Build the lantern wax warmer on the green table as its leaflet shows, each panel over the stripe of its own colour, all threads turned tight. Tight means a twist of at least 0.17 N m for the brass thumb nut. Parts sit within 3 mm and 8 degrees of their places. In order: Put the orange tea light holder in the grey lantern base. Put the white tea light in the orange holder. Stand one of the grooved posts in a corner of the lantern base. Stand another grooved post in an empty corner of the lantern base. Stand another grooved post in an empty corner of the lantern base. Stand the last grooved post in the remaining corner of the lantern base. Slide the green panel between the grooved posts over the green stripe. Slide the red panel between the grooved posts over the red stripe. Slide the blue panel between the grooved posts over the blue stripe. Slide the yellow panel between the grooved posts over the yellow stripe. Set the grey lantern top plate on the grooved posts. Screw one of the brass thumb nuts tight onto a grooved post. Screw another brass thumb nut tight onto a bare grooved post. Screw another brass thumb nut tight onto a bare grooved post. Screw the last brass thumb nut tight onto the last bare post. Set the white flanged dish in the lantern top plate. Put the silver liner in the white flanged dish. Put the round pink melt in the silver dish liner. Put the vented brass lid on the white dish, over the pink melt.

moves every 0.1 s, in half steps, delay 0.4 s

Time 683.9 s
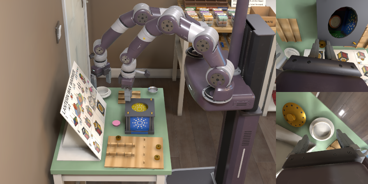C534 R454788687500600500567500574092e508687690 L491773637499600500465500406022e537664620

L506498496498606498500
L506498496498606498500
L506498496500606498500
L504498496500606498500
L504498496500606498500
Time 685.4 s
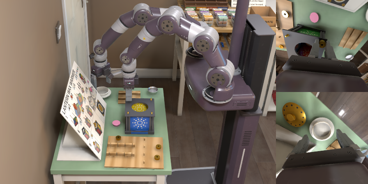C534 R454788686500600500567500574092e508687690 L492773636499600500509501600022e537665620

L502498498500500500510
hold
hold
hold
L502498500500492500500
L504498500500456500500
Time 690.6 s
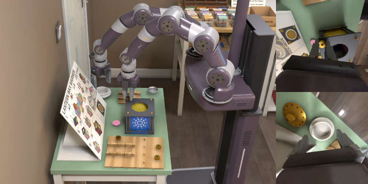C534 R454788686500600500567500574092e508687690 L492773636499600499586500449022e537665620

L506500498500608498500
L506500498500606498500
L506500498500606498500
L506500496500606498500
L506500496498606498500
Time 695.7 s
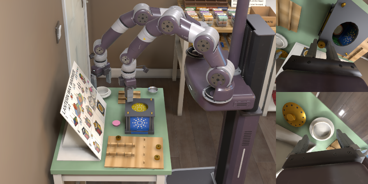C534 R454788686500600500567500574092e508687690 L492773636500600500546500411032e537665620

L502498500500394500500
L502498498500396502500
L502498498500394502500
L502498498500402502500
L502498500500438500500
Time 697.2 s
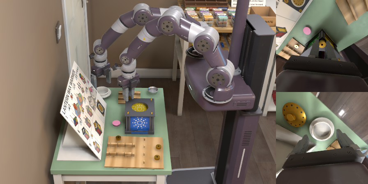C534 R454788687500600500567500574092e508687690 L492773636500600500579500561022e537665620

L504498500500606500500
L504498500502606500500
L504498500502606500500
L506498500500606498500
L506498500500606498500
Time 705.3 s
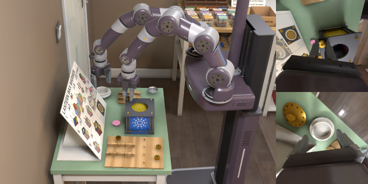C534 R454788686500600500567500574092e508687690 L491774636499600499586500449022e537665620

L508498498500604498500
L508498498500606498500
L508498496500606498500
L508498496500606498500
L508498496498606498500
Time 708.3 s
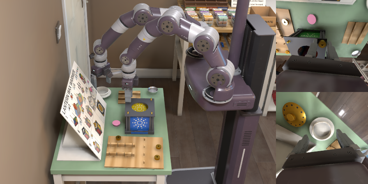C534 R454788686500600500567500574092e508687690 L492774636500600500511500599032e537666620

L502498500498394500500
L502498498500394500500
L502498498500394500500
L502498498500394500500
L502498500498394500500
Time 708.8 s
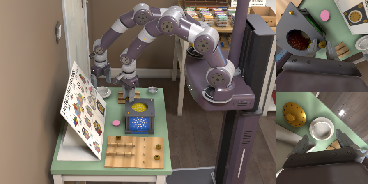C534 R454788686500600500567500574092e508687690 L492774636500600499430500572032e537666620

L502498500498394500500
L502498500500394502500
L504500498500394502500
L504498498500396500500
L502498498500394500500
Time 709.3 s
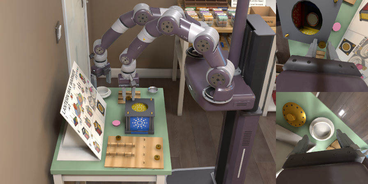C534 R454788686500600500567500574092e508687690 L492774636500600499404500472032e537666620

L500498500500394500500
L502498500500394500500
L502498500500394500500
L502498498498396500500
L502498498498396502500
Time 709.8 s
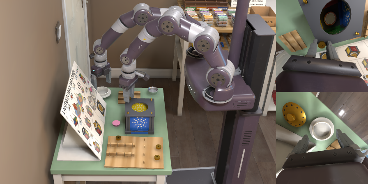C534 R454788686500600500567500574092e508687690 L492774636500600500470500405032e537666620

L502500500500394502500
L504500500500394502500
L502498498500394500500
L502498498500394500500
L502498498500418502500
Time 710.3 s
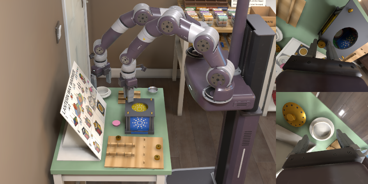C534 R454788686500600500567500574092e508687690 L492774636500600499562500422032e537666620

L502498500500460502500
L502498500500490500500
hold
L502498498500500500485
hold
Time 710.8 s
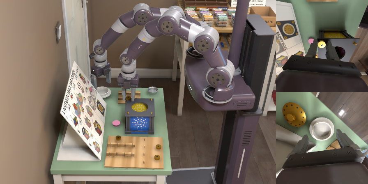C534 R454788686500600500567500574092e508687690 L492774636500600499599500487032e537666620

hold
hold
L504498498500524500494
L504498498500564500500
L504498498500592500500
L504498498500602500500
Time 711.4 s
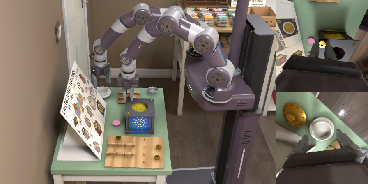C534 R454788687500600500567500574092e508687690 L492774636500600499599500488022e537666620

L506498498500604498500
L506498498500604498500
L506498498500604498500
L506498498500604498500
L506498498500604498500
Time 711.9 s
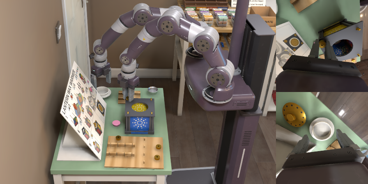C534 R454788687500600500567500574092e508687690 L492774636499600499570500428022e537666620

L506498496500604498500
L506498496500604498500
L506498496500604498500
L506498496500604498500
L506498496500604498500
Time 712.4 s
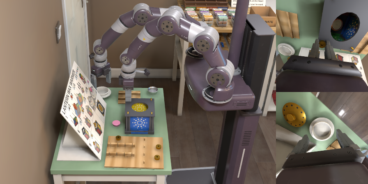C534 R454788687500600500567500574092e508687690 L491774637499600500482499402022e537665620

L506498496498604498500
L506498496498604498500
L504498496500604498500
L504498496500604498500
L504498494500582498500
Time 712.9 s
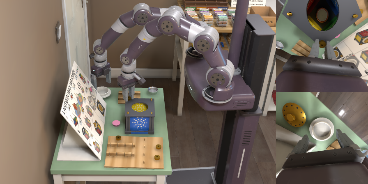C534 R454788687500600500567500574092e508687690 L492774637499600500409499458022e537665620

L504498496500542500500
hold
hold
L504498496498520500500
L504498496500538500500
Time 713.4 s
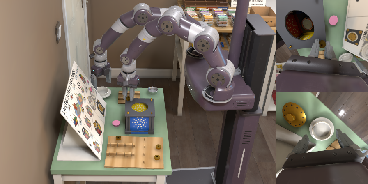C534 R454788687500600500567500574092e508687690 L492774637500600500406500535022e537666620

L504498496500546500500
L504498496500544500500
L504498496500528500500
L504498496500512500500
hold
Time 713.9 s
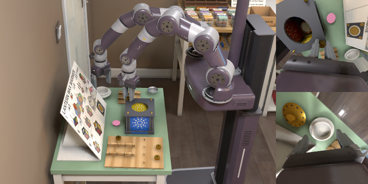C534 R454788687500600500567500574092e508687690 L492774637500600500416500555022e537666620

hold
L504498496498518500500
L504498496498532500500
L504498496500526498500
L504498496500512498500
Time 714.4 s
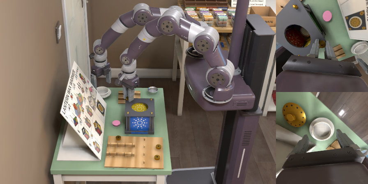C534 R454788687500600500567500574092e508687690 L492774637499600500426500568022e537665620

hold
hold
L504498496500504500511
hold
hold
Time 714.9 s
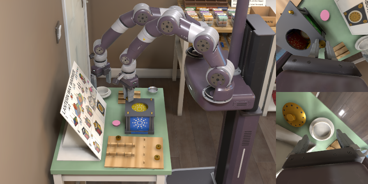C534 R454788687500600500567500574092e508687690 L492774637500600500437500578023e537666620

hold
hold
hold
L502482500500498500500
L502468498500494500500
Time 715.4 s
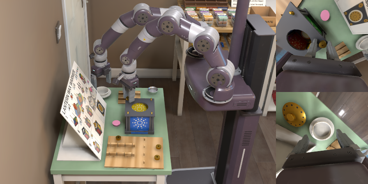C534 R454788686500600500567500574092e508687690 L492774636500600500438500579033e537666620

L502466496500486500500
L500474494500476500503
L498480490500472500500
L499484486500470500500
L499488480498468500500
L497492478498466500500
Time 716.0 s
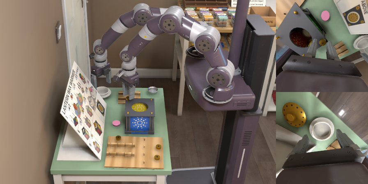C534 R454788686500600500567500574092e508687690 L492769636500600500433500574033e539662619

L495492472500456500500
L495492468500446500500
L495492466500440500500
L495492466500438500500
L495494468500438500500
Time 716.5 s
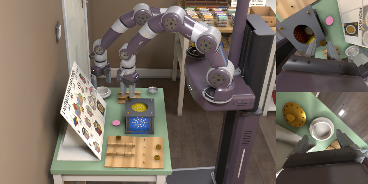C534 R454788686500600500567500574092e508687690 L491765631500600499413500550036e539661616

L495494470498438500500
L495494470498438500500
L495494470498438502500
L495496470500438502500
L495496470500440500500
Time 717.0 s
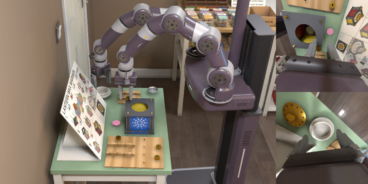C534 R454788686500600500567500574092e508687690 L489764623500600500400500496036e539660611

L495496472500440500500
L495496474500438500500
L497498474500440500500
L497498474498444500500
L497500476498446500500
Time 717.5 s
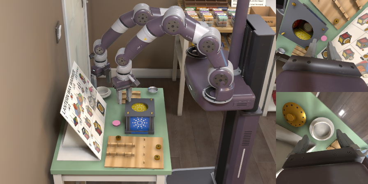C534 R454788686500600500567500574092e508687690 L487763615500600500419500442036e538659607

L497502478500448500500
L497506480500450500500
L497508480500452502500
L497510482500452502500
L499512482500450500500
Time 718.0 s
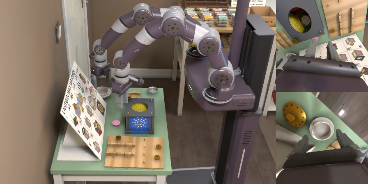C534 R454788686500600500567500574092e508687690 L485763608500600500460500408036e537660604

L499514484500450500500
L499514484498450500500
L499516486498450500500
L499516486500450500500
L499518486500450502500
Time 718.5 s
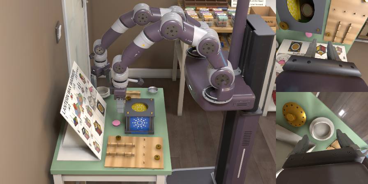C534 R454788686500600500567500574092e508687690 L484766603500600500506500400036e535662601

L501518486500452502500
L500520488500452500500
L498522490500450500500
L498522490500450500500
L500522490500450502500
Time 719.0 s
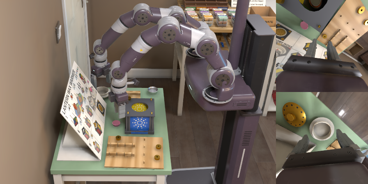C534 R454788686500600500567500574092e508687690 L483771599500600500550500413036e533665600

L500524488500450502500
L500524488500448500500
L500528488500444500500
L498532490498442500500
L498536490498446500500
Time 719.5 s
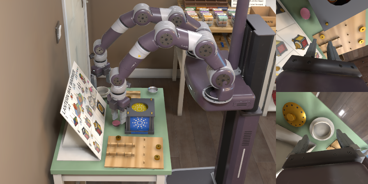C534 R454788686500600500567500574092e508687690 L482777597500600500581500441036e530669598

L500534492500452502500
L502530494500464502500
L502524498500478502500
L502514500
hold
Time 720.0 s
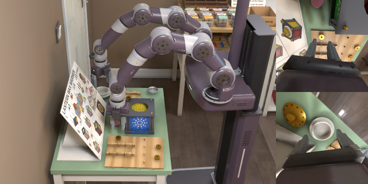C534 R454788686499600500567500574092e508687690 L481786593501600500600499493036e526676596

hold
L502498500500500500500
L502500500
L502518502
L502536504
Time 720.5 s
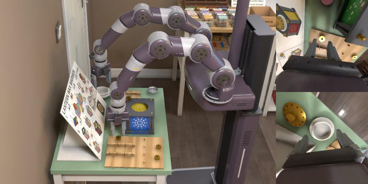C534 R454788686500600500567500574092e508687690 L481791593500600500600500507036e525679596

L502542504
L502538502
L502522500
L502506500
hold
L502498500500500500481
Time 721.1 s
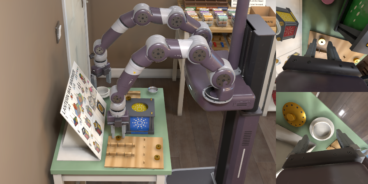C534 R454788686500600500567500574092e508687690 L481798594500600500600500507036e522685596

hold
hold
hold
L502498500500500500493
hold
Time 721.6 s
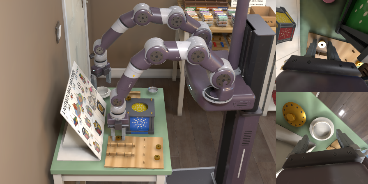C534 R454788686500600500567500574092e508687690 L481800594500600500600500507023e521686596

L502498500500500500504
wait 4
L502482500
L504462502
L508436506
L510416512
L511412516
L513420517
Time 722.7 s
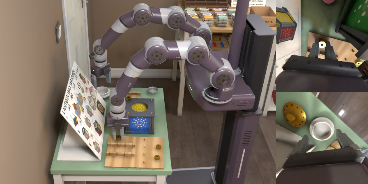C534 R454788686500600500567500574092e508687690 L481797594500600500600500507023e523683596

L513428517
L513432519
L519436527
L523444533
L529468539
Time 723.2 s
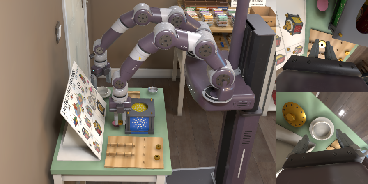C534 R454788686500600500567500574092e508687690 L484776597499600500600501507023e532667599

L530492541
L523512533
L515522519
L508518506
hold
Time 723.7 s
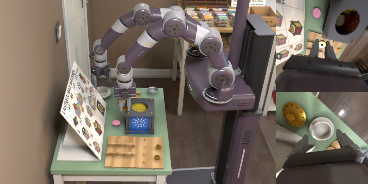C534 R454788686500600500567500574092e508687690 L490766606500600500600500507023e539659603

hold
hold
hold
L502502502
L502506502
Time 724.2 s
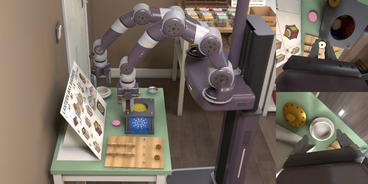C534 R454788686500600500567500574092e508687690 L492769609500600500600500507023e539660605

L502508500
L502508500
L502508500
L502508500
L502508498
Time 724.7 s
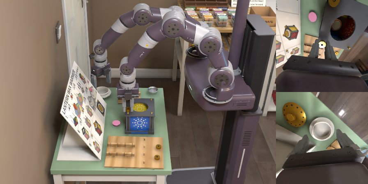C534 R454788686500600500567500574092e508687690 L492771609500600500600500507023e538661605

L502508500
L504504500
L502498500
hold
hold
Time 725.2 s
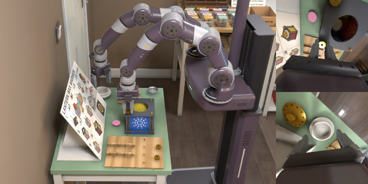C534 R454788686500600500567500574092e508687690 L492773609500600500600500507023e537662605

hold
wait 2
L502498500500544500500
L502498500500586500500
L502498500500602500500
L504498500502604500500
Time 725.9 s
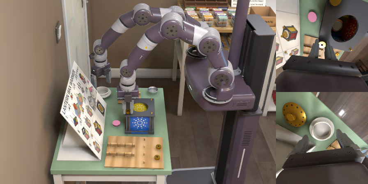C534 R454788686500600500567500574092e508687690 L492773609500600500600500507022e537662605

L504498500502604500500
L504498500500604500500
L504498500500604500500
L504498500502604500500
L504498500502604500500
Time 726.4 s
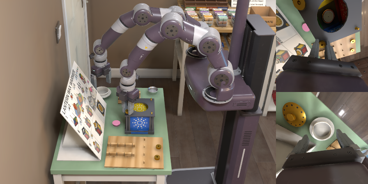C534 R454788686500600500567500574092e508687690 L492773609500600500575500434022e537662605

L504498500500604500500
L504498500500604500500
L504498500502604500500
L504498500500604500500
L504498500500604500500
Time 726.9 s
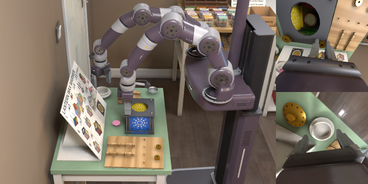C534 R454788686500600500567500574092e508687690 L492773609500600500479500402022e537662605

L504498500500604498500
L504498500500604498500
L504498500502604500500
L504498500502604500500
L502498500500604500500
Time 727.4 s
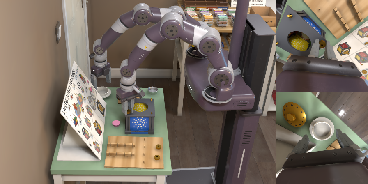C534 R454788686500600500567500574092e508687690 L492773609500600500408500462022e537662605

L502498500500604500500
L502498500500604500500
L502498500500604500500
L502498500502604498500
L502498500502596498500
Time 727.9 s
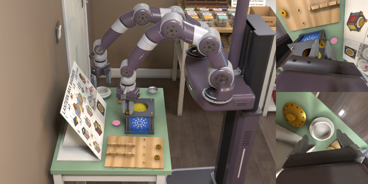C534 R454788686500600500567500574092e508687690 L492773609500600500416500555022e537662605

L502498500500562500500
hold
hold
hold
L502498500500500500510
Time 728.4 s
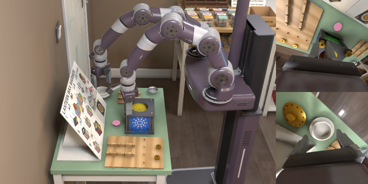C534 R454788686500600500567500574092e508687690 L492773609500600500485500599022e537663605

hold
hold
hold
L502498500500478502500
L502498500500436502500
L502498500500406500500
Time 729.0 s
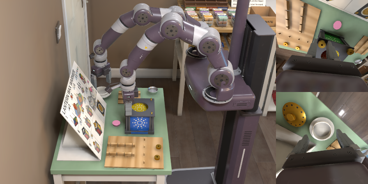C534 R454788686500600500567500574092e508687690 L492773609500600500486500599032e537663605

L502498498500394500500
L502500498500394500500
L502500500500394500500
L502498500498394500500
L502498500498394500500
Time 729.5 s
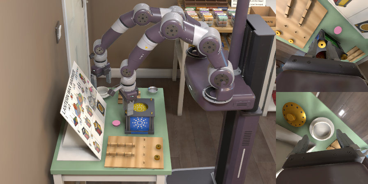C534 R454788686500600500567500574092e508687690 L492773609500600500449500586032e537662605

L502498500500394500500
L502498500500394500500
L502498500500394500500
L502498500500394500500
L502498500500396500500
